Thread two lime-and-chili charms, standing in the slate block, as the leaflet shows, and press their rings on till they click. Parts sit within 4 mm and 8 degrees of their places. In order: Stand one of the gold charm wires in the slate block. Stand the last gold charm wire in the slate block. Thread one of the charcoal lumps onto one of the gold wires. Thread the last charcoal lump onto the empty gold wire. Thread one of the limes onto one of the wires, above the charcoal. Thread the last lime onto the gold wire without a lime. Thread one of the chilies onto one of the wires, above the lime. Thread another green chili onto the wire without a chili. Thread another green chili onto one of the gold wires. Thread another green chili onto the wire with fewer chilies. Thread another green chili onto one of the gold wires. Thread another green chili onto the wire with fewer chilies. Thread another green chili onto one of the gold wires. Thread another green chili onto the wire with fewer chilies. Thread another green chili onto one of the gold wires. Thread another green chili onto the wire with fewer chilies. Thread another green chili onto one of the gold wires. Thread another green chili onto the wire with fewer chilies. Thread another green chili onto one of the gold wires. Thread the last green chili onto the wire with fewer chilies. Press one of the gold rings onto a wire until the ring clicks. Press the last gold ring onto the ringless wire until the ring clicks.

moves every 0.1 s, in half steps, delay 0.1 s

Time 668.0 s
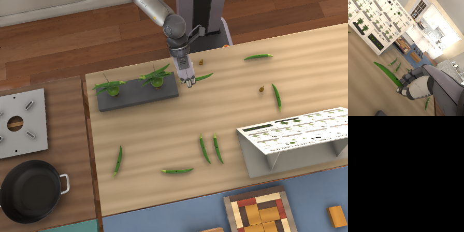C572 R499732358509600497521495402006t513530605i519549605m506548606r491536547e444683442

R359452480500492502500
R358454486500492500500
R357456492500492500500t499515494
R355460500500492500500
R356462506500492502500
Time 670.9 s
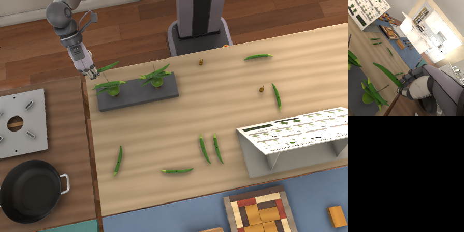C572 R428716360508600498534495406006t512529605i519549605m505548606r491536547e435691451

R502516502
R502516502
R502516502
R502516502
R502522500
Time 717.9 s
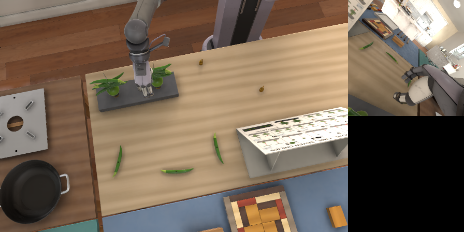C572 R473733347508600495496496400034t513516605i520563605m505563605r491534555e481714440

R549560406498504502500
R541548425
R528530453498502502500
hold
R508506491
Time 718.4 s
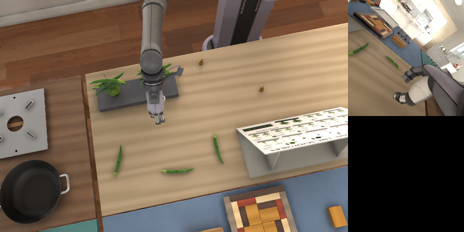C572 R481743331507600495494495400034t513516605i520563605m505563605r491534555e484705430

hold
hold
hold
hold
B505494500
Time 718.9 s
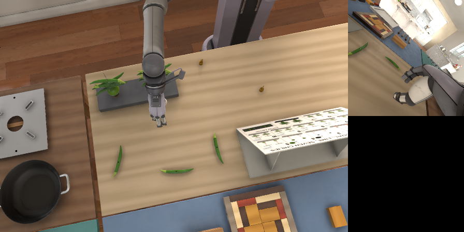C572 R482743330507600495494495400034t513516605i520563605m505563605r491534555e484705430

B513484500
B522472501
R495506493 B529462501
B535455501
B537452501
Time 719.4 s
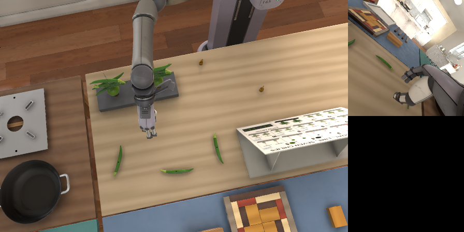C572 R467744313507600494495495400034t513516605i520563605m505563605r491534555e471705415

B537452501
B535455501
B531461501
B524470501
B515481500
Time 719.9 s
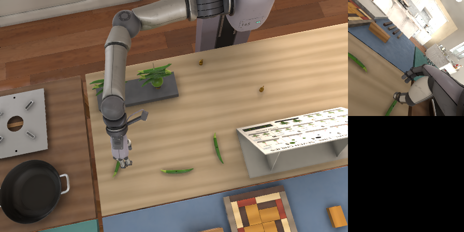C572 R450744294507600495495495400034t513516605i520563605m505563605r491534555e453705394

hold
hold
hold
hold
hold
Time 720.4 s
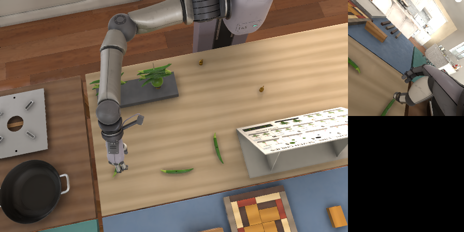C572 R450743293507600494495495400034t513516605i520563605m505563605r491534555e451705393

hold
hold
R506498501
R523508498
R544520494
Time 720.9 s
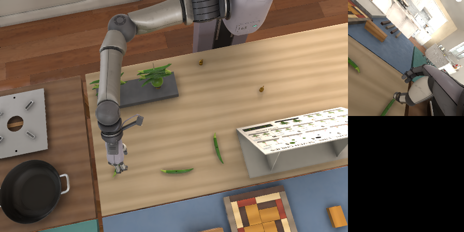C572 R451744292507600494495495400034t513516605i520563605m505563605r491534555e451705393

R573538490
R598552487
R618562483
R628568481500502500500
R631568479
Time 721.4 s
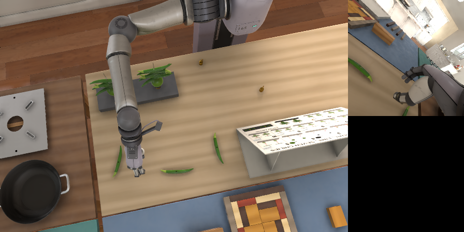C572 R470755289506600495494495400034t513516605i520563605m505563605r491534555e453702388

R625566478500504500500
R599564483
R570560487
R540544496
hold
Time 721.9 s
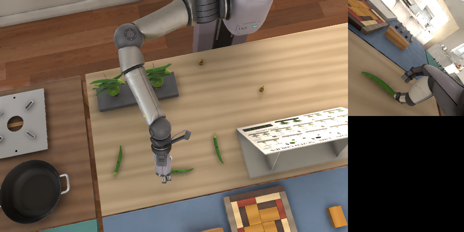C572 R486766286506600495493495400034t513516605i520563605m505563605r491534555e459698378

hold
R504500501
hold
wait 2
R500508500498500500500t500505500i500496500m500496500
R500520500t500506500i500495500
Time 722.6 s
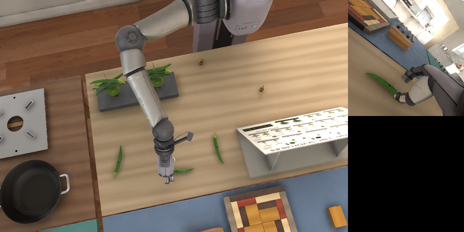C572 R487767286506600495493495400034t513516605i520563605m505563605r491534555e459698377

R500534500t500506500i500495500m500495500
R500542500t500505500i500495500m500495500
R500540500t500504500i500495500m500496500
R500532502t500504500i500495500m500495500
Rt500504500i500495500m500495500
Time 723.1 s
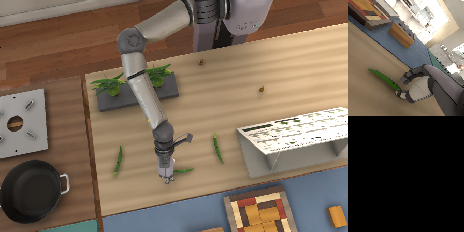C572 R487774286507600494493494400018t513524605i520555605m505555605r491534555e461700375

R502508502t500504500i500495500m500495500
Rt500504500i500495500m500495500
Rt500505500i500495500m500495500
Rt500501500i500497500m500499500
Rt500507498i500497499m500498499
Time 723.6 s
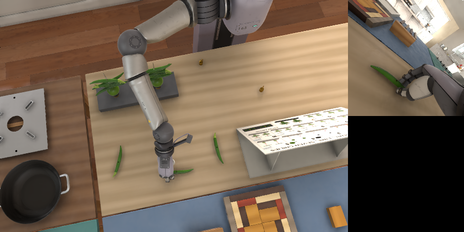C572 R487775286507600494493494400009t513527605i520549606m505549606r491534555e461700375

Rt501512495i499495497m500496497r500500498
Rt501516494i499494497m499494497
Rr500500498
Ri498493497m499493497r500500498
R500496502r500500498
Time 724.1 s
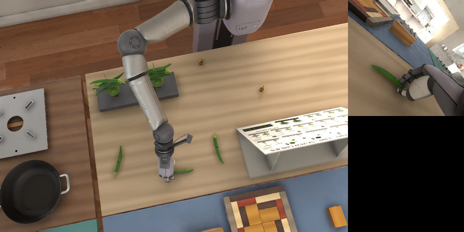C572 R487776286507600494493494400007t513529604i520548605m505549605r491534553e461700375

R494482509i498493498r500500498
R486462520
R467440540r500500498
R451428564500498500500
R437424583500496500500r500501498
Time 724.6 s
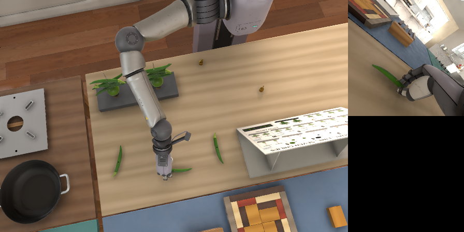C572 R483770289506600494492494400007t513529604i519548605m505549605r491534550e455701383

R430426594500492498500
R427430600500492498500e468612630
R424430603500492498500r500501498e486610620
R420430604502492500500e499592606
R418430604502490502500
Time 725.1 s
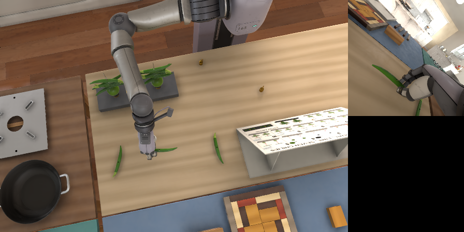C572 R467754309508599493497494400007t513529604i519548605m505549605r491536547e449721408

R418428604502490502500
R420424602502490500500
R423420601502492500500
R425418601502492500500
R427416600502492500500
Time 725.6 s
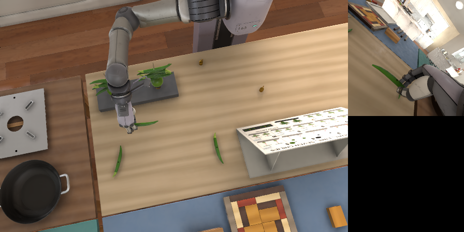C572 R453741327508600494503494400007t513529604i519548605m505549605r491536547e451730421

R427416600502492500500e505510517
R427416600502492500500
R427416600502492500500
R427420600500492500500
R430426596e492470511
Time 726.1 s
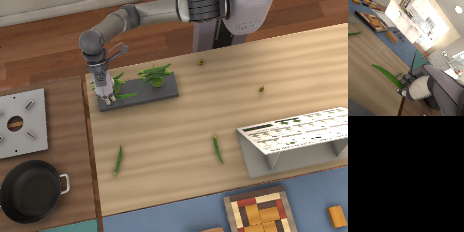C572 R438725347508600495508494400006t513529604i519548605m505549605r491536547e451731424

R440438584e492464519
R452450566502498500500e492460521
R471466541
hold
hold
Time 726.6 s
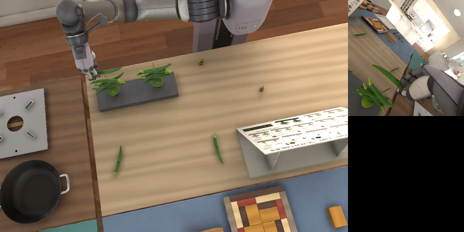C572 R428715361508600495510494401007t513529604i519548605m505549605r491536547e450725427

Rt500513496i499492497m500494498
R502498500
hold
hold
hold
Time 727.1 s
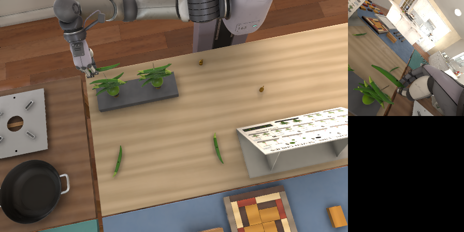C572 R427715361508600495510494401007t512529604i519548605m505549605r491536547e450725427

hold
R502512500500498500500e502498513
R502522500500496500500e504498523
R502526500e505500525
R502524500500496500500
R502518500
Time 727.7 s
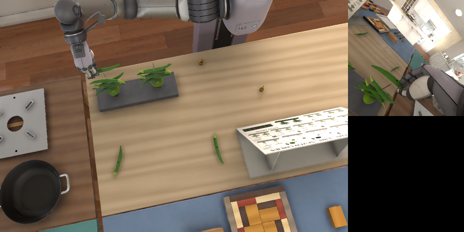C572 R427718361508600495512494401007t512529604i519548605m505549605r491536547e451725430

R502518498
R502524498
R502534498
R502550498
R502562498
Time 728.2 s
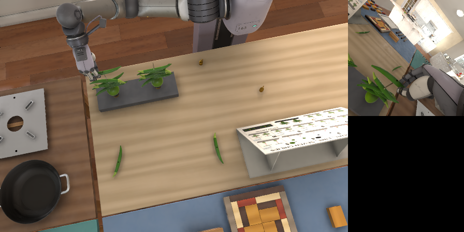C572 R427724361508600495513494401007t512529604i519548605m505549605r491536547e452727433

R502562500
R502552498
R502532498
hold
hold
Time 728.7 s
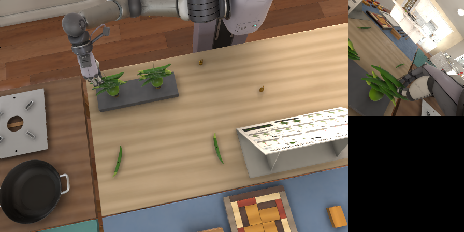C572 R427733361509600495513494401007t512529604i519548605m505549605r491536547e454731436

hold
hold
Rt501507498i500496499m500497499
R502496500t501500500i500499500m500499500
Rt500499500i500502500m500501500
Rt500498500i500503500m500503500
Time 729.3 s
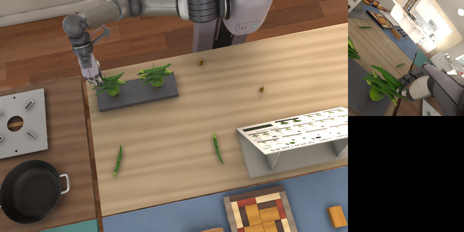C572 R427733361509600495513494401009t513527605i520549606m505550606r491536547e454731437

Rt499497500i500504500m500504500
R502498498t500496500i500505500m500505500r500499502
Rt500497500r500499504
Rr500499504
Rr500499505
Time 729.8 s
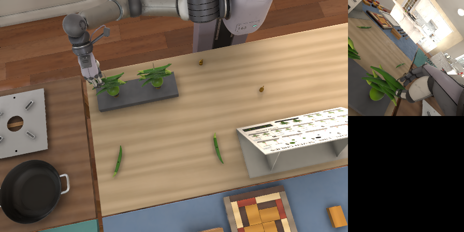C572 R427733361509600495513494401019t512523605i520555606m505555606r491535550e454731436

Rr500499504
R502496498t500497500i500503500m500503500r500499504
R500480498t500492500i500508500m500508500
R499464494500502500500t500493500
R499458475500508500500
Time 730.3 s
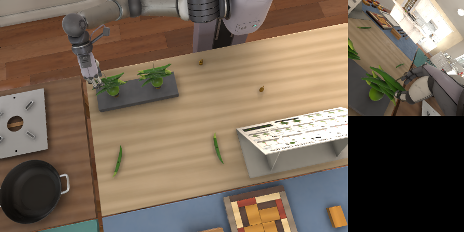C572 R427731361508600495513494401032t512517605i520561606m505562606r491533555e454730436

R501466455500518500500
R507484426500536500500e486482469
R515502405500554500500e489488471
R523520396500568502500
R526530399500576502500
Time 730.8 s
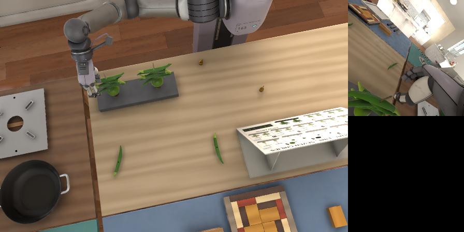C572 R428729346507600494482495402035t512516605i520563606m505563606r491533555e451726430

R529540408500578502500
R527548418498580502500
R525554425498582502500
R524558431498582502500
R522558433498582502500
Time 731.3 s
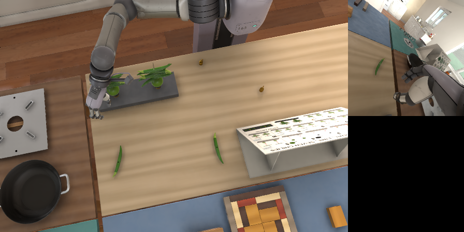C572 R433739330502600492433496426035t512516605i520563606m505563606r491533555e449721424

R520560433498582502500
R518558430498582502500
R517558426500582502500
R516560422500582502500
R515562415500582502500
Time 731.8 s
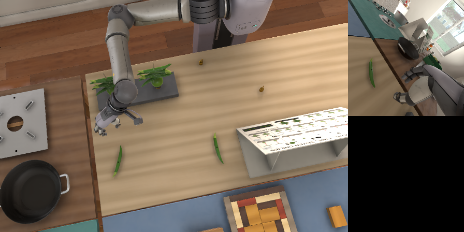C572 R436750317498600492406496467035t512516605i520563606m505563606r491533555e448712404

R513570413500580502500
R513574413500572502500
R512572429498554502500
R510564449498532502500
R505542474498516502500
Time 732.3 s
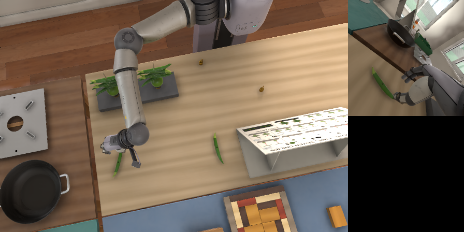C572 R438764302494600494401495510035t512516605i520563606m505563606r491533555e459705377

hold
R502506498
hold
hold
R502498500
hold
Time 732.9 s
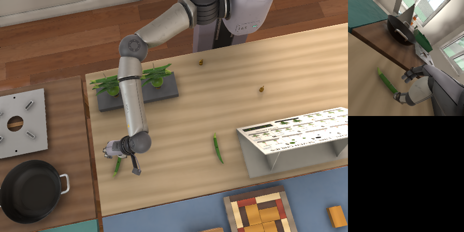C572 R438767300494600494401495513035t512516605i520563606m505563606r491533555e461705374

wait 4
R502496502
hold
hold
hold
R499510504t500506500i500495500m500495500
R499522504t500507500i500494500m500494500
R499536506t500507500i500494500m500494500
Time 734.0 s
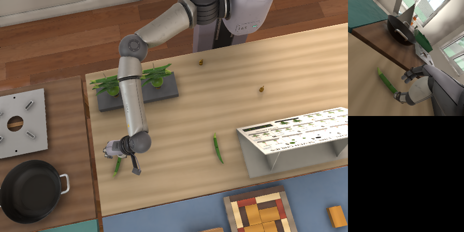C572 R438768301494600494401495513027t512520605i520559606m505560606r491533555e461706374

R501542504t500505500i500494500m500494500
R502538502500498500500t500505500i500494500m500494500
R502530502t500504500i500494500m500494500
R502518500t500505500i500494500m500494500
Rt500505500i500494500m500494500
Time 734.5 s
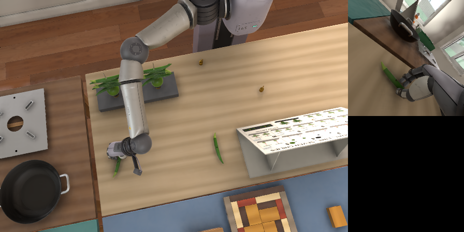C572 R438776301494600494401495512010t512527605i520550606m505550606r491533555e461707373

Ri500493500m500494500
Rt500504499i500497499m500498499
Rt501510496i499495497m500496497r500501498
Rt502516494i498494496m500494496r500500497
Rt502516494i498493497
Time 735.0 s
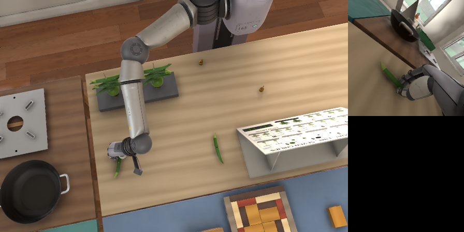C572 R438776301494600494401495512006t512529604i520548605m505548605r491534553e462707373

Rm499493497r500500498
Rr500500498
Rr500500498
R499498504
R500480510i499492497r500500498
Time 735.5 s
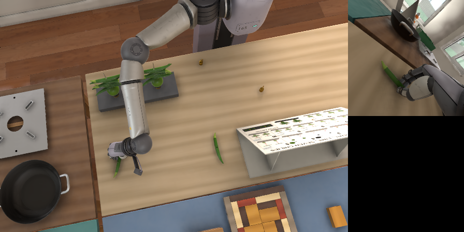C572 R438776301494600494401495512006t513529604i520548605m505548605r491534551e462707373

R500458520500496500500
R499432545500476500500r500501498
R498418571500454500500
R497416589500434500500
R496420593500422500500t501514495r500501499
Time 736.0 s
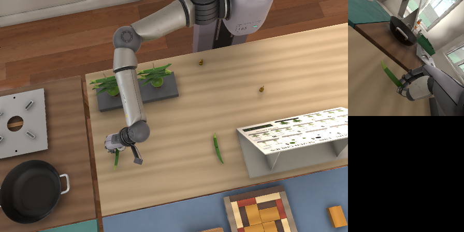C572 R437764310496600493400495493006t513529604i520548605m505548605r491535548e452707389

R493424586500416500500e463558666
R489426577500414502500e483558649
R484426570500414502500e498554634
R483426566500414502500e506544611
R484428560500412502500e512540592
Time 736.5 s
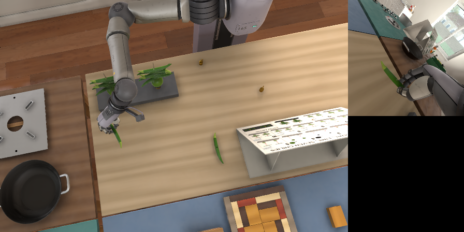C572 R435750325501600492420496440006t512529604i520548605m505548605r491535548e448718418

R484430558500412502500
R485430556500412502500
R484430558500412500500
R486430560500412500500
R486430562500412500500
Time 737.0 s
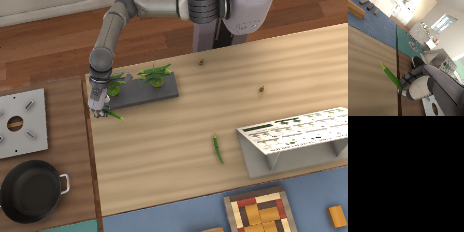C572 R431737337505600494468496405006t512529604i520548605m505548605r491535548e450723429

R489428565500412500500
R490426569500412500500
R491422576500414500500
R492420582500418500500
R495428578500430500500
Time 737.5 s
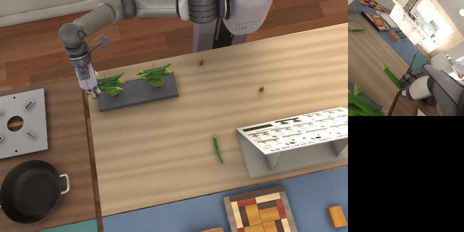C572 R429721353508600497530495405006t512529604i520548605m505548605r491535548e449721426

R497440567500448500500
R501462545500468500500e495476495
R502480523e498486500
hold
R502496500502498500500
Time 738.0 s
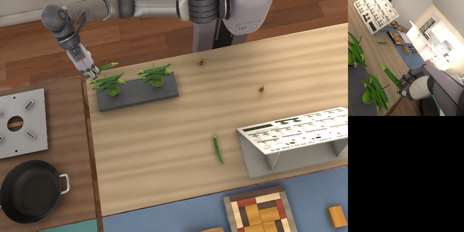C572 R428715360509600498547495412006t512529604i520548605m505548605r491535548e448717425

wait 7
R504500499
hold
hold
hold
R500504498500506502500
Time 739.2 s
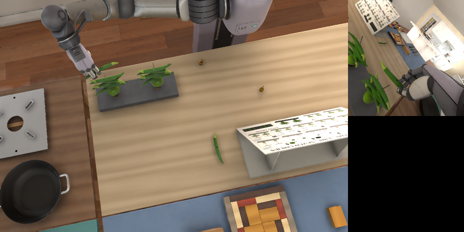C572 R428715360508600499547495412006t512529604i520548605m505548605r491535548e448717424

R500510500500510502500e504504519
R500516500500514502500e505502527
R500518502500512500500e506502530
R500518500500510500500e506504524
R500518500e505504517
